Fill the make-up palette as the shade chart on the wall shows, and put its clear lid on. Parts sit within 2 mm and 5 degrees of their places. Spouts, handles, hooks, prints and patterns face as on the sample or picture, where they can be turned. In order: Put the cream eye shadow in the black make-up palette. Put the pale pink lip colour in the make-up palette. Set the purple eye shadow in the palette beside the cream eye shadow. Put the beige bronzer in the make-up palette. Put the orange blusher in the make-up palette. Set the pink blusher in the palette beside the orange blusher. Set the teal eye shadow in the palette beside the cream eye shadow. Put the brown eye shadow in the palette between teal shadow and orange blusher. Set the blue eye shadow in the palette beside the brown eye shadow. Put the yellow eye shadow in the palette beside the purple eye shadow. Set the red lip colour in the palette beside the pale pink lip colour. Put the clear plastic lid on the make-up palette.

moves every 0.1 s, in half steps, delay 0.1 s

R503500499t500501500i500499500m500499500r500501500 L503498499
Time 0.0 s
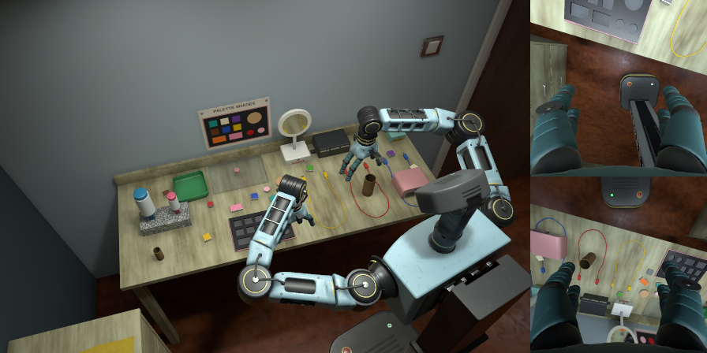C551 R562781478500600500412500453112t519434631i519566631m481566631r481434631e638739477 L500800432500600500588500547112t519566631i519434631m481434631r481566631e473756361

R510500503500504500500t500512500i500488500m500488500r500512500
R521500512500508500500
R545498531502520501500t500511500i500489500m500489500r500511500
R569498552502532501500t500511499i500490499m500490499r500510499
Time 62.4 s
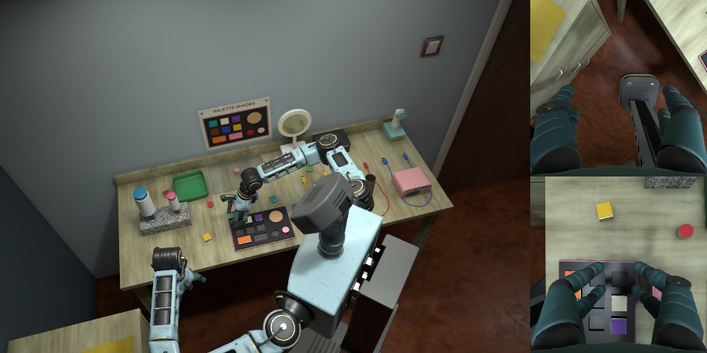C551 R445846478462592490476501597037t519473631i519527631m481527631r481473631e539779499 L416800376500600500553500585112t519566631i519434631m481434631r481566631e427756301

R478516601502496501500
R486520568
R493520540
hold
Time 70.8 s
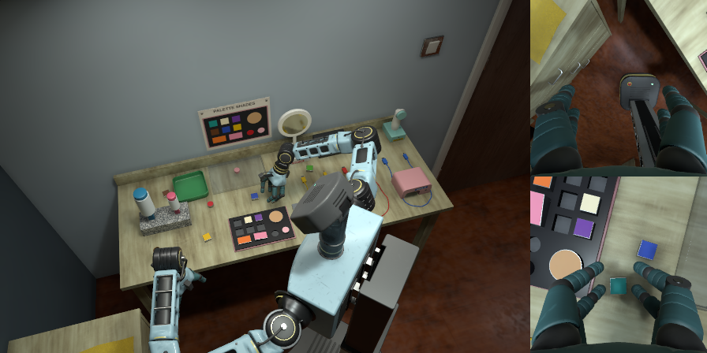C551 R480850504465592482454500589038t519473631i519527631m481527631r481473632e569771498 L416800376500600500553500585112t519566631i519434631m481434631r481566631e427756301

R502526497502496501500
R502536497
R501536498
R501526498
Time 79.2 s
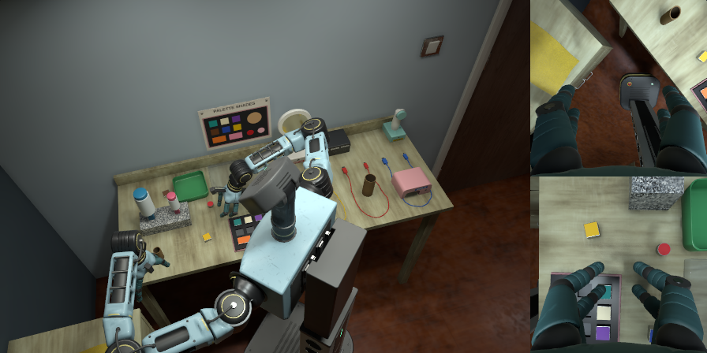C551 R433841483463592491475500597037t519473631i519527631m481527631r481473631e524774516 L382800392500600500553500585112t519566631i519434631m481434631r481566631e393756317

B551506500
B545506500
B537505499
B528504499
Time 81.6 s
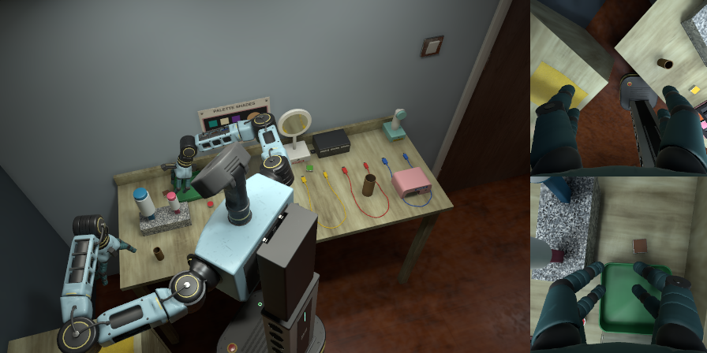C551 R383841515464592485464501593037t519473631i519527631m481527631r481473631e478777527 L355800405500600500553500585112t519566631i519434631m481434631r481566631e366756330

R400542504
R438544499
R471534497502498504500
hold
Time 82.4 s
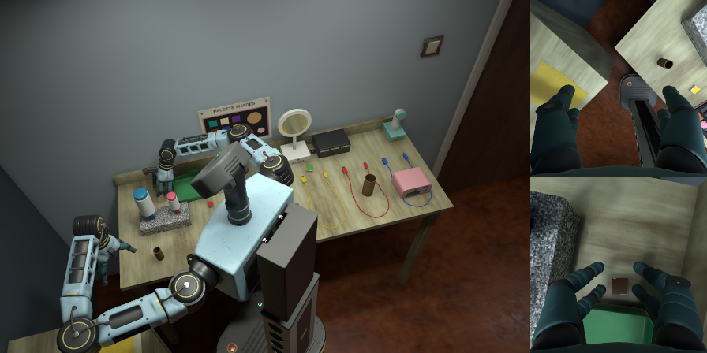C551 R364849517464592484458500591037t519473631i519527631m481527631r481473631e458782519 L355800405500600500553500585112t519566631i519434631m481434631r481566631e366755330

R502512501
R502526504501500498500
R502536504
R503536502
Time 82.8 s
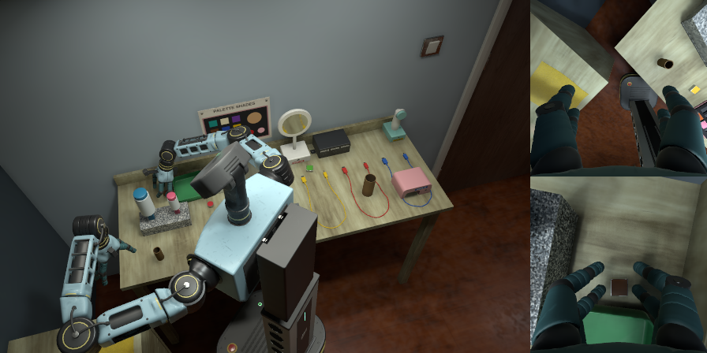C551 R364852518464592484458500591037t519473631i519527631m481527631r481473631e458782518 L355800405500600500553500585112t519566631i519434631m481434631r481566631e366755330

R503526499
R503514499
hold
hold
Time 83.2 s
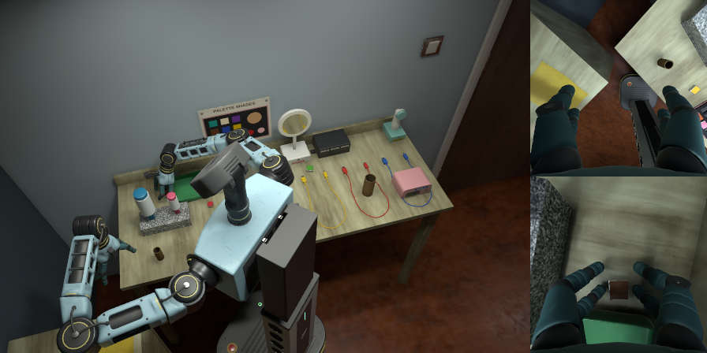C551 R364856518465592484458500591037t519473631i519527631m481527631r481473631e457785517 L355800405500600500553500585112t519566631i519434631m481434631r481566631e366755330

hold
Rt500506500i500495500m500495500r500505500
hold
Ri500495500m500495500r500505500
Rt500503499i500496499m500495499r500505499
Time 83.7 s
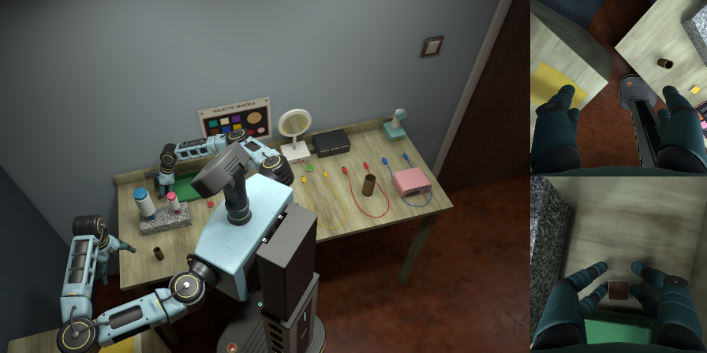C551 R364856518465592484458500591029t519478631i519523631m481523631r481477631e457785517 L355800405500600500553500585112t519566631i519434631m481434631r481566631e366755330

R503496499t500500499i500498500m500498500r500501500
R503484499r500501500
R502466501t500499500
R503434499m500498500
R507404500500498500500r500502500e513458521
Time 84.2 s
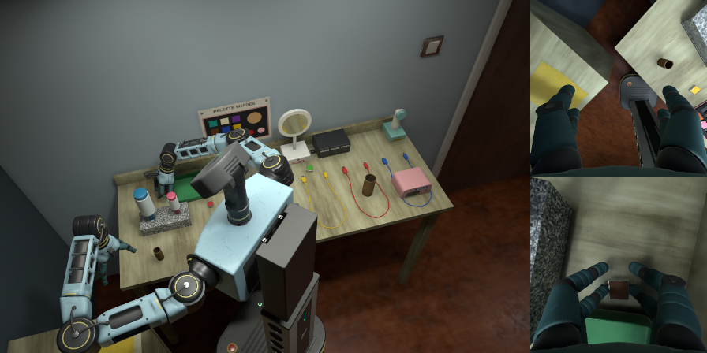C551 R364854518465592484458500591025t519479631i519521631m481522631r481478631e457784517 L355800405500600500553500585112t519566631i519434631m481434631r481566631e366755330

R532392498500490500500e536452533
R561398499500480500500m500498499e560454540
R592426493500468500500m500497499r500503499e583468541
R614454488497458501500e596482537
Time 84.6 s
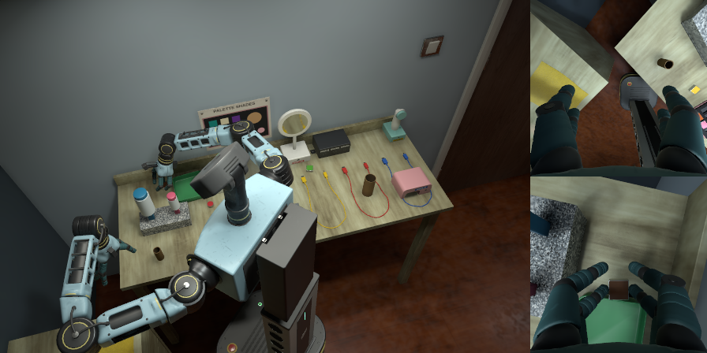C551 R367840518465592483455499589026t519479631i519521631m481522631r481478632e462778522 L355800405500600500553500585112t519566631i519434631m481434631r481566631e366756330

R621478478498452499500e596488530
R620492468498450499500
R611496456498448499500
R603500446498448499500
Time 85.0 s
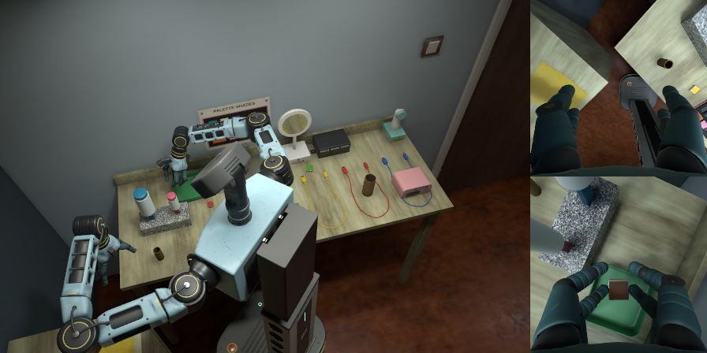C551 R384834515469592476436499577026t519479631i519521631m481522631r481478631e477775527 L355800405500600500553500585112t519566631i519434631m481434631r481566631e366756330

R596500435498448499500m500497499r500503499
R587500426498448499500
R579500416498448499500
R569500406499448497500r500504499
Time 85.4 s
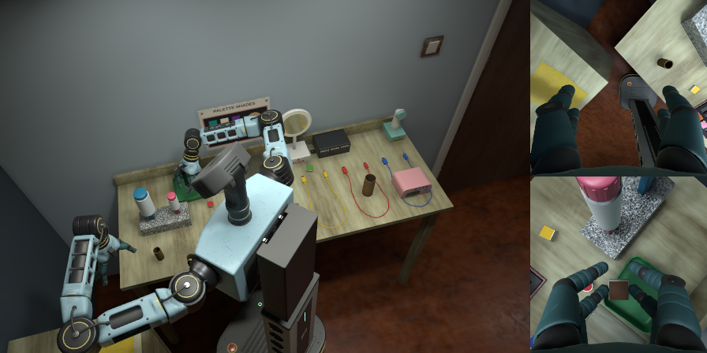C551 R399834506476592469418499558026t519479631i519521631m481522631r481478631e488774529 L355800405500600500553500585112t519566631i519434631m481434631r481566631e366756330

R559500395499450497500m500496499
R549502388498450499500e487502499
R541512382498452499500
R532522385498454499500
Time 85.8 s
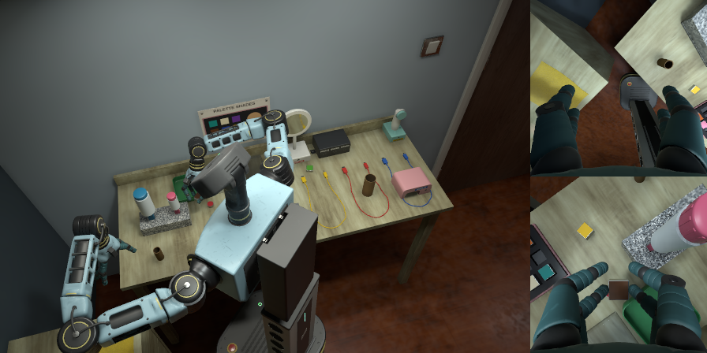C551 R408834492486592464406499534026t519479631i519521631m481522631r481478631e490775529 L355800405500600500553500585112t519566631i519434631m481434631r481566631e366756330

R521532408498466499500
R513536438498478499500
R506528469
hold
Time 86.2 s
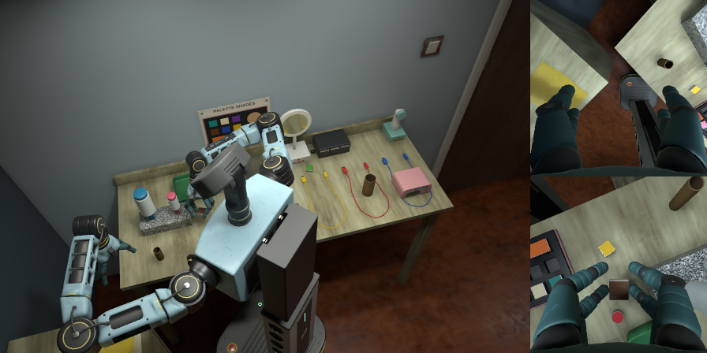C551 R412839477494592462401500515026t519479631i519521631m481522631r481478631e485777528 L355800405500600500553500585112t519566631i519434631m481434631r481566631e366756330

hold
Rr500505499
Rm500495499
hold
hold
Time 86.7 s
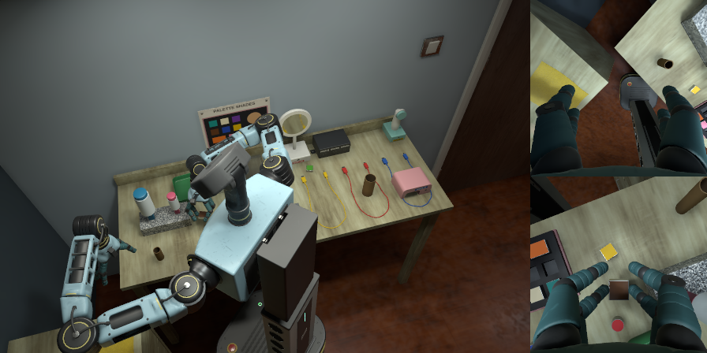C551 R412841475495592461401500513026t519479631i519521631m481521631r481479631e484778528 L355800405500600500553500585112t519566631i519434631m481434631r481566631e366756330

B499500500
B498499500
B496498500
B495497500
B494496500
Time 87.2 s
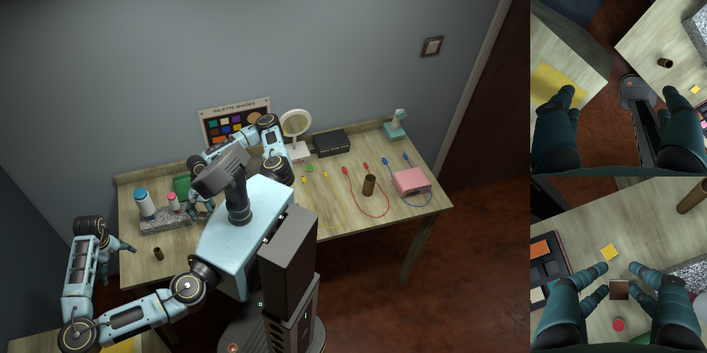C551 R413841475495592461401500513026t519479631i519521631m481521631r481479631e485778528 L356800405500600500553500585112t519566631i519434631m481434631r481566631e367756330

B493496500
B492496500
B491495500
B491495500
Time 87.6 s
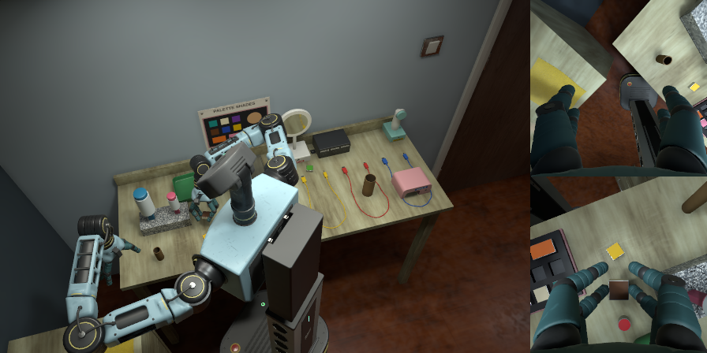C551 R416841475495592461401500513026t519479631i519521631m481521631r481479631e488778527 L359800405500600500553500585112t519566631i519434631m481434631r481566631e370756330

Rm500495499 B490495500
B491495500
Rm500494499 B491495500
Rr500506499 B492495500
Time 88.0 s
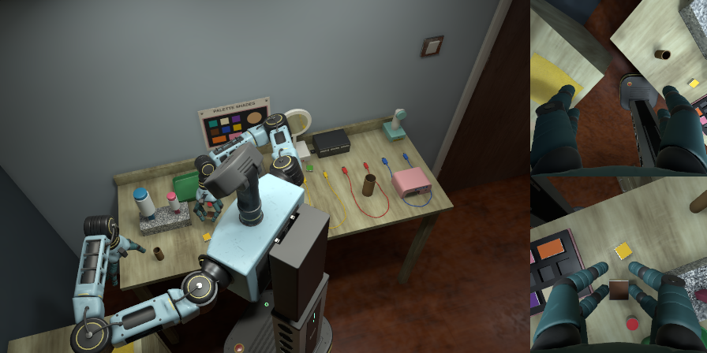C551 R421841474495592461401500513026t519479631i519521631m481521631r481479631e493778527 L364800405500600500553500585112t519566631i519434631m481434631r481566631e375756329

B492496500
B494496500
Rr500506499 B495497500
B496498500
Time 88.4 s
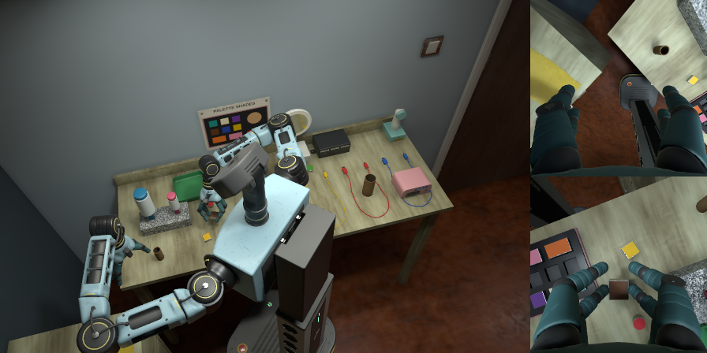C551 R425841474495592461401500513026t519479631i519521631m481521631r481479631e496778527 L368800404500600500553500585112t519566631i519434631m481434631r481566631e378756329

hold
hold
B499499500
B498499500
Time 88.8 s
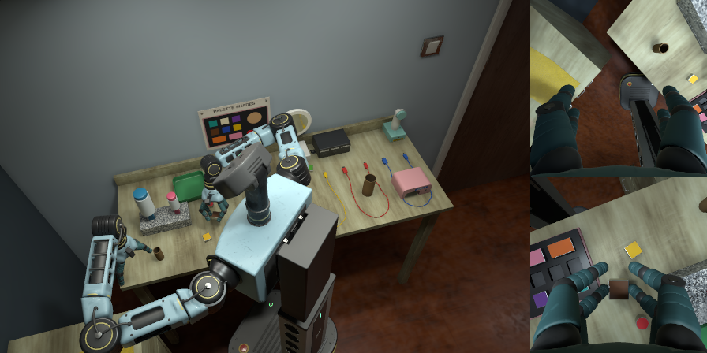C551 R426841474495592461401500513026t519479631i519521631m481521631r481479632e497778527 L369800404500600500553500585112t519566631i519434631m481434631r481566631e379756329

B496498500
Rr500506498 B495497500
B493496501
Rm500494498 B492496501
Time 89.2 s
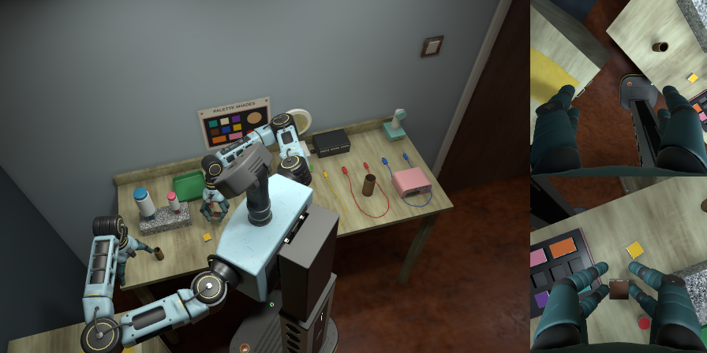C551 R427841474495592461401500513026t519479631i519521631m481521631r481479632e499778527 L370800404500600500553500585112t519566631i519434631m481434631r481566631e381756329

B491496500
B491495499
B491495500
B491495500
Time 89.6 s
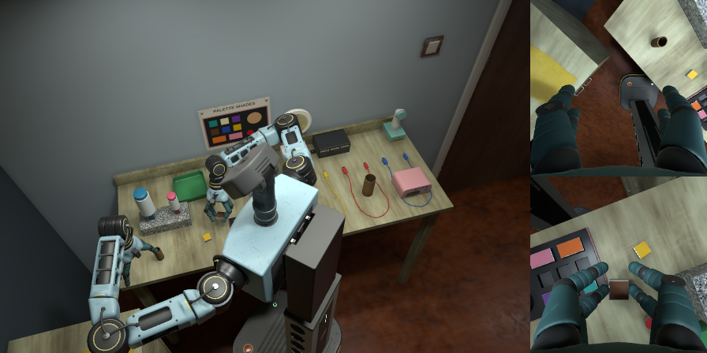C551 R431841474495592461401500513026t519479631i519521631m481521631r481479631e503778526 L374800404500600500553500585112t519566631i519434631m481434631r481566631e385756329

Rr500506498 B491495500
B491495500
B492495500
B493496500
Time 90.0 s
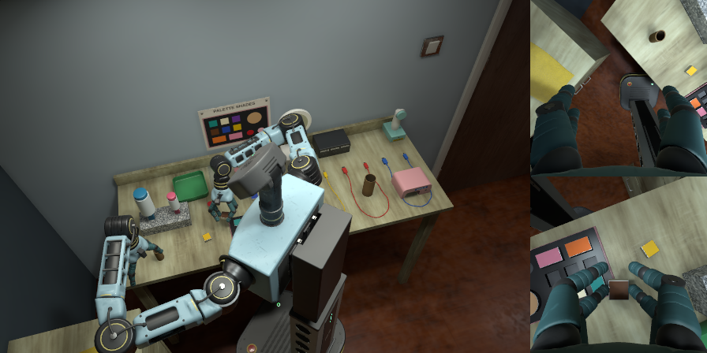C551 R435841473495592461401500513026t519479631i519521631m481521631r481479631e507778526 L378800404500600500553500585112t519566631i519434631m481434631r481566631e389756328

B494497500
B495498500
B497498500
hold
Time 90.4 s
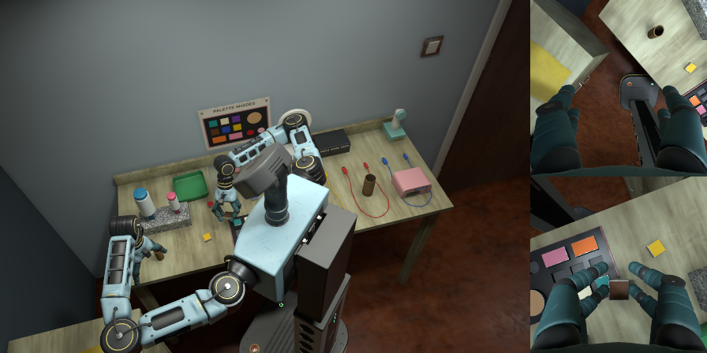C551 R439841473495592461401500513026t519479631i519521631m481521631r481479631e510778526 L381800403500600500553500585112t519566631i519434631m481434631r481566631e392756328

B499499500
Rr500506498 B498499500
B497499500
B496498500
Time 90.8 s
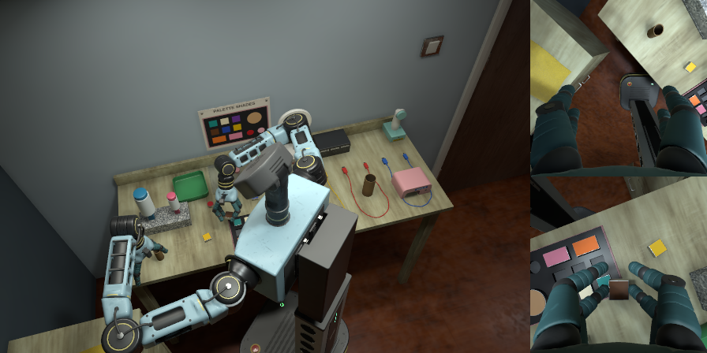C551 R439841473495592461401500513026t519479631i519521631m481521631r481479631e511778526 L382800404500600500553500585112t519566631i519434631m481434631r481566631e393756328

B495497500
B493496500
B492496500
B491495500
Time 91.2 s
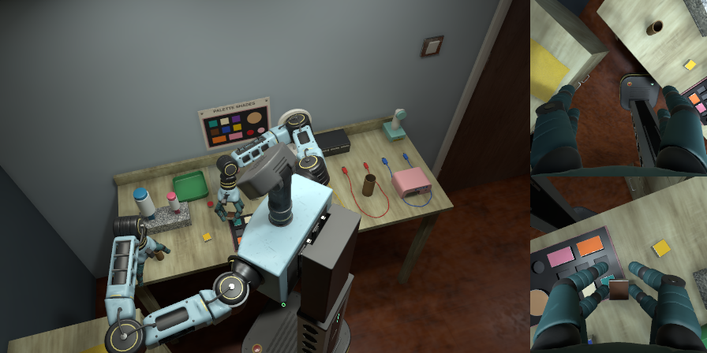C551 R442841473495592461401500513026t519479631i519521631m481521631r481479631e513778526 L384800403500600500553500585112t519566631i519434631m481434631r481566631e395756328

B491495501
B491495501
B491495500
B491495500
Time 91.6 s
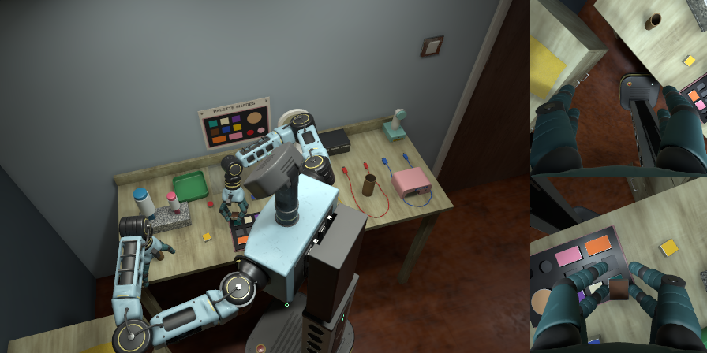C551 R446841473495592461401500513026t519479631i519521631m481521631r481479631e517778526 L389800403500600500553500585112t519566631i519434631m481434631r481566631e400756328

B491495500
B492496500
Rm500493497 B493496500
B494497500
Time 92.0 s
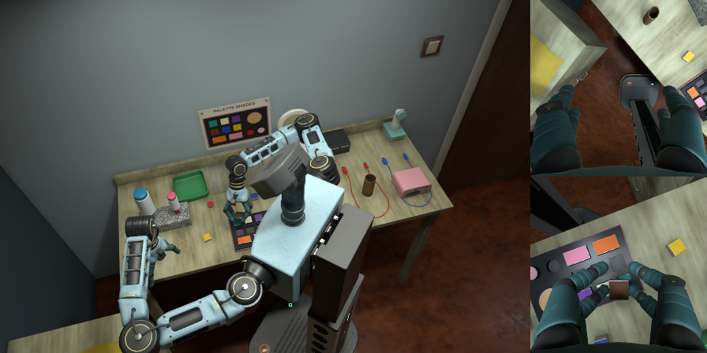C551 R450841472495592461401500513026t519479631i519521631m481521631r481479631e522778525 L393800403500600500553500585112t519566631i519434631m481434631r481566631e404756327

B495497500
Rm500494498 B496498500
hold
Rm500494499
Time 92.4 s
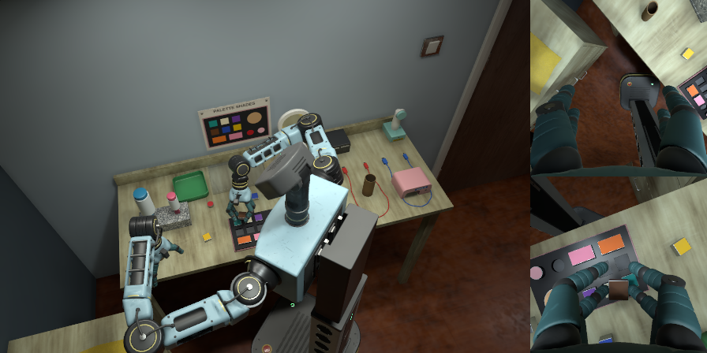C551 R452841472495592461401500513026t519479631i519521631m481521630r481479631e524778525 L395800402500600500553500585112t519566631i519434631m481434631r481566631e406756327

B498499500
B497498500
Rr500507499
hold
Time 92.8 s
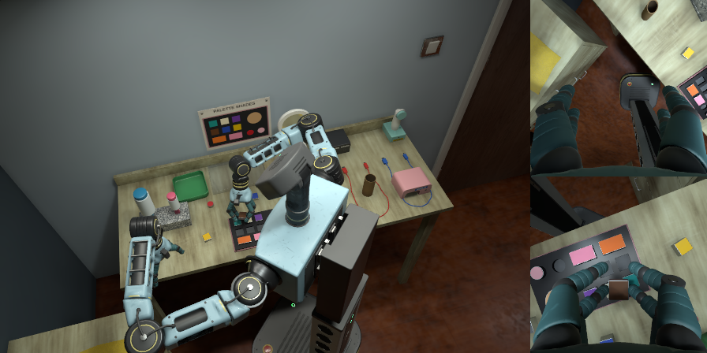C551 R453841472495592461401500513026t519479631i519521631m481521631r481479631e525778525 L396801402501600500553500585112t519566631i519434631m481434631r481566631e407756327

hold
hold
Rm500493499
hold
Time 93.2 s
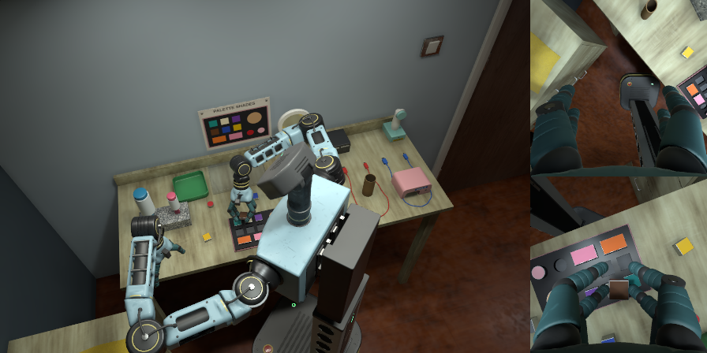C551 R453841472495592461401500513026t519479631i519521631m481521631r481479631e525778525 L396800402500600500553500585112t519566631i519434631m481434631r481566631e407756327

hold
hold
Rr500507498
hold
hold
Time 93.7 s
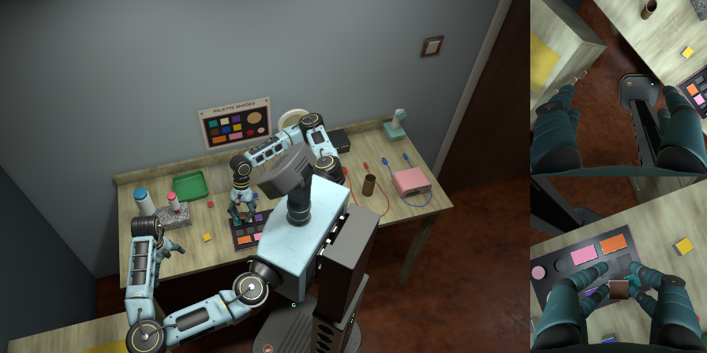C551 R453841472495592461401500513026t519479631i519521631m481521631r481479631e525778525 L396800402500600500553500585112t519566631i519434631m481434631r481566631e407756327

R501500494500496500500m500493498
R498502487500488500500
R492508474500476500500r500507497
R486514464500466500500
R484524456500458500500
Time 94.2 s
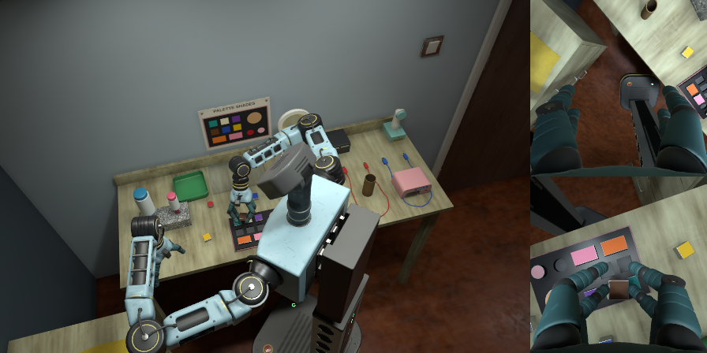C551 R453841471497592461400500508026t519479631i519521631m481521631r481479631e523779525 L397800402500600500553500585112t519566631i519434631m481434631r481566631e407756327

R483532453500456500500
R486534460500462500500r500506498
R490532469502472501500m500493497
R497526482
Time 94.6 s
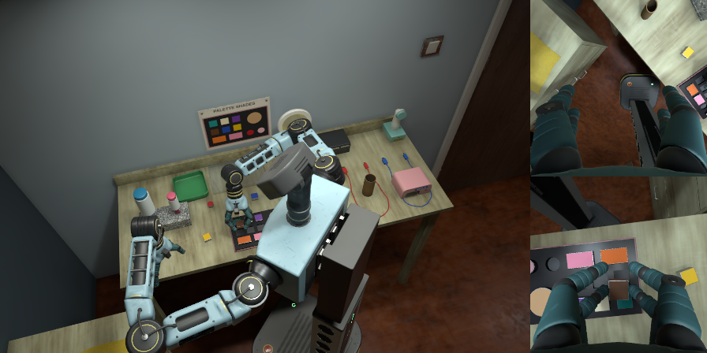C551 R450845464506592461401500486026t519479631i519521631m481521631r481479631e514782522 L396800402500600500553500585112t519566631i519434631m481434631r481566631e407756327

R499518490501492503500
R502510497
hold
R502502501500500500500
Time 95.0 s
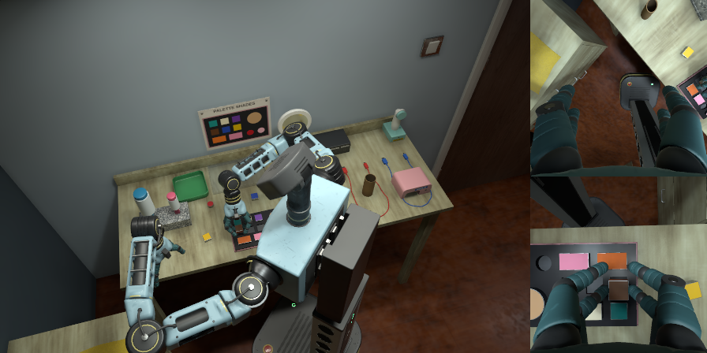C551 R450849462508592462402500479026t519479631i519521631m481521631r481479631e511784521 L396800402500600500553500585112t519566631i519434631m481434631r481566631e407756327

hold
Rm500494499r500507499
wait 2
R503506499500498500500
R504512498
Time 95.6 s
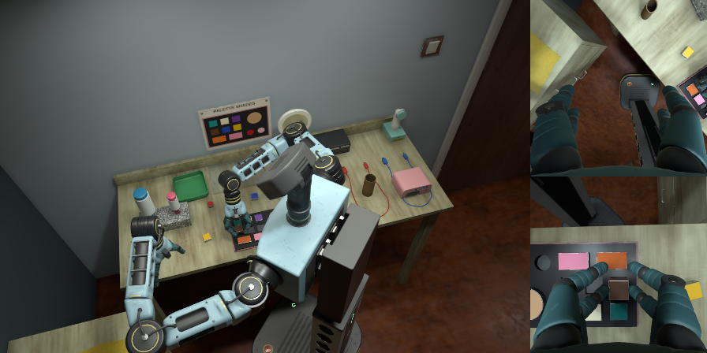C551 R450849462508592462402500479026t519479631i519521631m481521631r481479631e511784521 L396800402500600500553500585112t519566631i519434631m481434631r481566631e407756327

R502518497
R502518497
R503516499
R503514499m500493498
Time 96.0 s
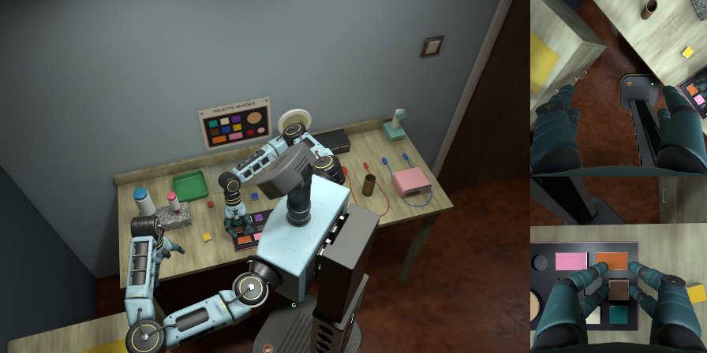C551 R450852462509592462402500478026t519479631i519521631m481521631r481479631e510785520 L396800402500600500553500585112t519566631i519434631m481434631r481566631e407756327

hold
hold
hold
hold
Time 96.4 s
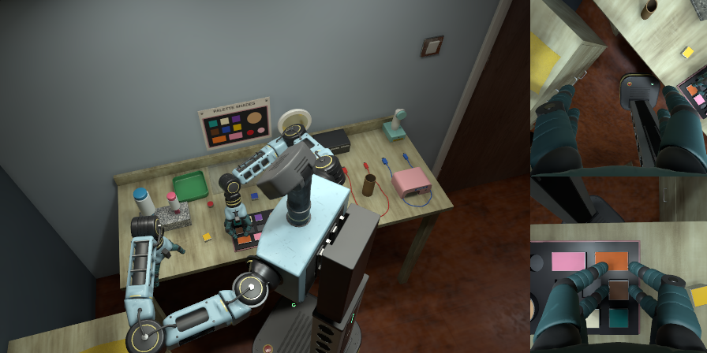C551 R450853462509592462402500478026t519479631i519521631m481521631r481479631e510786520 L396800402500600500553500585112t519566631i519434631m481434631r481566631e407756327

hold
Rt500498500i500502500m500494498r500505498
Rt500494500i500506500m500500499r500500498
Rm500501499r500499499
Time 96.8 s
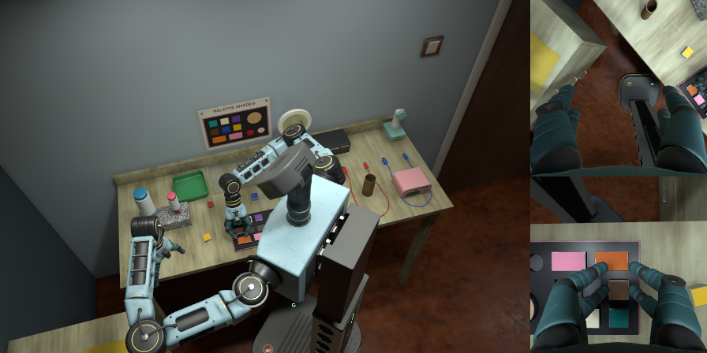C551 R450853462509592462402500478027t519478631i519522631m481521631r481479631e510786520 L396800402500600500553500585112t519566631i519434631m481434631r481566631e407756327

Rm500502499r500498499
Rm500502500r500498500
R502492501m500503500r500497500
R502480501m500504501r500496501
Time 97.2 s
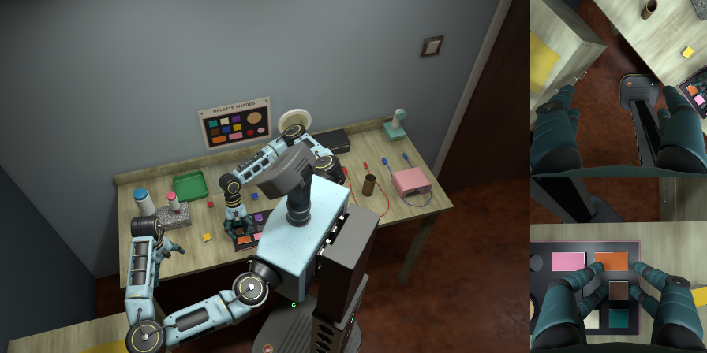C551 R450853462509592462402500478037t519473631i519527631m481523630r481477630e510786520 L396800402500600500553500585112t519566631i519434631m481434631r481566631e407756327

R505468507
R510462519
R518462548500502500500
R527470581e556472523
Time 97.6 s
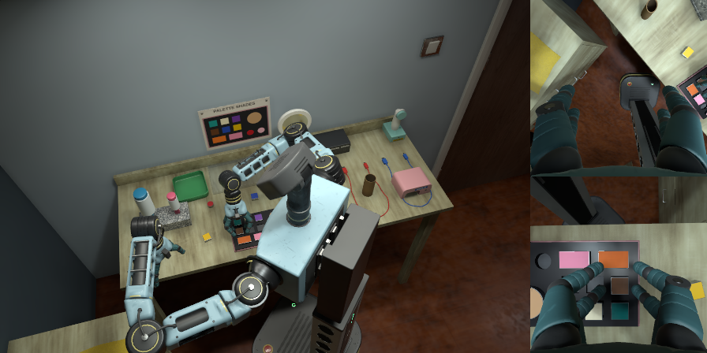C551 R450849463508592462402500478037t519473631i519527631m481527631r481473631e511784521 L396800402500600500553500585112t519566631i519434631m481434631r481566631e407756327

R537478612500504500500e573466526
R545488633500504500500
R550496645500506500500
R552500649500506500500
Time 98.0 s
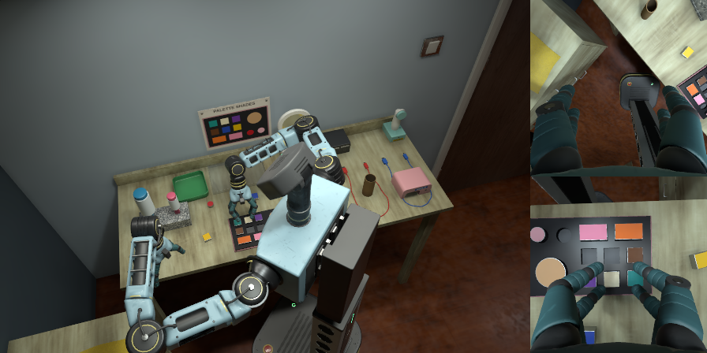C551 R456846480507592462402500480037t519473631i519527631m481527631r481473631e521780524 L396800402500600500553500585112t519566631i519434631m481434631r481566631e407756327

R549506639500506500500
R542514622
R532520588
R521522556
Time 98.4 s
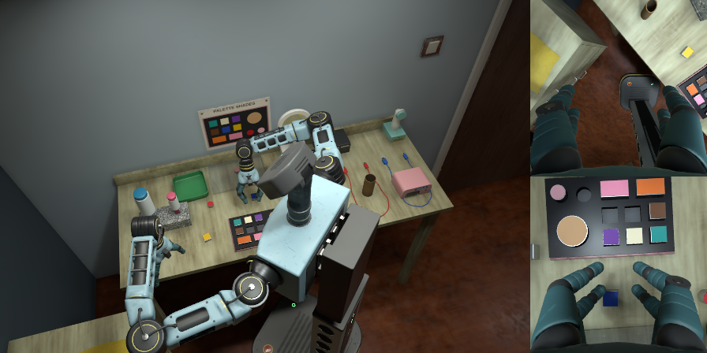C551 R462847501506592461401499483037t519473631i519527631m481527631r481473631e533777526 L397800402500600500553500585112t519566631i519434631m481434631r481566631e407756327

R511516529
hold
R502504504
hold
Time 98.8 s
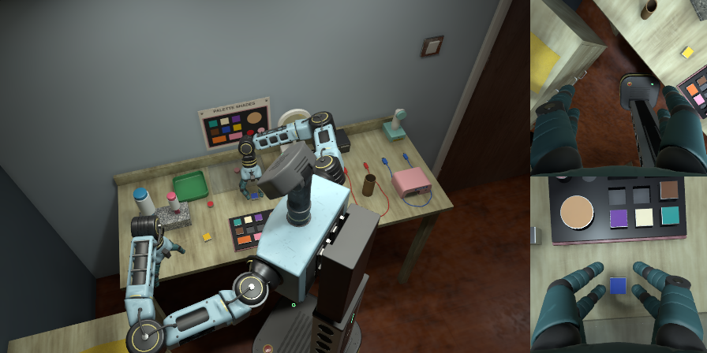C551 R464850506506592461401500483037t519473631i519527631m481527631r481473631e534777526 L396800402500600500553500585112t519566631i519434631m481434631r481566631e407756327

hold
R501502498500502500500
R502512497
R504524498
R504534498
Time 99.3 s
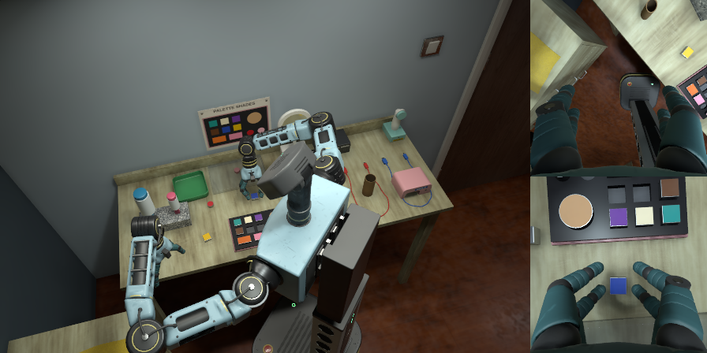C551 R464851506506592461401500484037t519473631i519527631m481527631r481473631e534777526 L397800402500600500553500585112t519566631i519434631m481434631r481566631e407756327

R503534499
R503526499
hold
hold
